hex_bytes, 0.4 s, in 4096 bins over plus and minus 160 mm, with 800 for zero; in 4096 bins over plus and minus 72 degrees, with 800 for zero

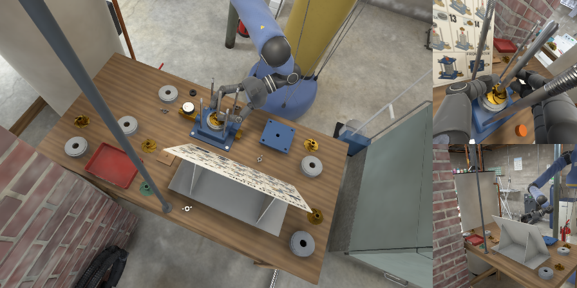R 54 759 476, -85 43 -31, -48 -37 79, 25, tips 0 -23 175, 15 27 178, -15 22 179. Base. Camera 900, 5 91 42, 100 -6 0

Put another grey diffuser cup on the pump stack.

BD99C4607800800800CF38007DD809800800800800800800800800800
